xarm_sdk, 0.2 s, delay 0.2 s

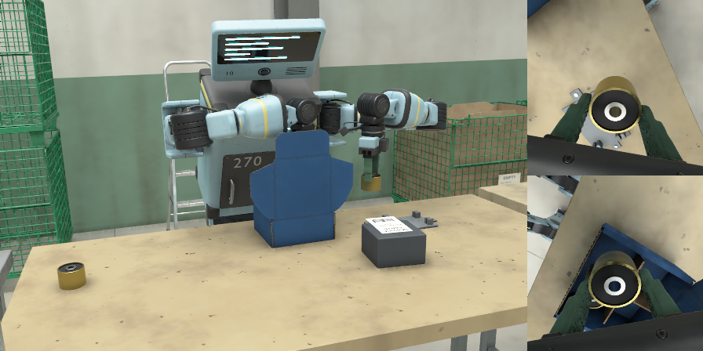R 367 38 130, -1 1 -100, 72 69 0, 57. L 362 257 132, -1 0 -100, -70 71 0, 57. Base. Camera 1682 -472 501, -93 28 -24, 30 95 -3
right.set_servo_cartesian([366.7, 38.3, 129.5, 179.9, -0.6, 133.7])
right.set_gripper_position(441)
left.set_servo_cartesian([362.0, 257.4, 131.6, 179.9, -0.4, -135.2])
left.set_gripper_position(444)
base.move(0.0, 0.0, 0.0)

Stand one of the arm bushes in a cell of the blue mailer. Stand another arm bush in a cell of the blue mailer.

right.set_servo_cartesian([367.2, 31.0, 92.9, 179.9, -0.6, 134.7])
right.set_gripper_position(229)
left.set_servo_cartesian([361.8, 257.4, 132.5, 179.9, -0.4, -135.2])
left.set_gripper_position(231)
base.move(0.2, -0.1, 0.0)
